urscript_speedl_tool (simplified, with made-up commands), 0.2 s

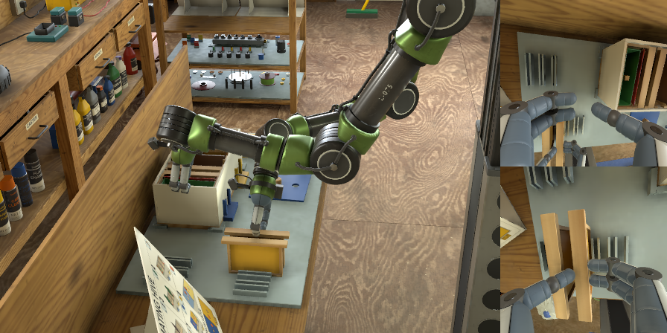R -24 986 1414, -16 98 -13, 15 16 98, 16, tips 0 -20 129, 12 14 131, -12 14 131. L -194 880 1481, -10 98 18, 19 -16 97, 19, tips 0 19 129, 12 -17 130, -12 -18 130. Base. Camera 1089, -2 49 87, 100 4 0

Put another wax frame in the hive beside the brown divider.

right: speedl(in_tool([-0.004, -0.003, 0.000, 0.00, -0.01, -0.04]), a=5)
right: rq_move(232)
right: set_thumb([0.000, 0.000, 0.000])
right: set_index([0.000, -0.020, 0.000])
right: set_middle([0.000, -0.025, 0.001])
left: speedl(in_tool([0.000, 0.000, 0.000, 0.00, 0.00, 0.00]), a=5)
left: rq_move(216)
left: set_thumb([0.000, 0.000, 0.000])
left: set_index([0.000, 0.000, 0.000])
left: set_middle([0.000, 0.000, 0.000])
set_base([0.000, 0.000, 0.00])
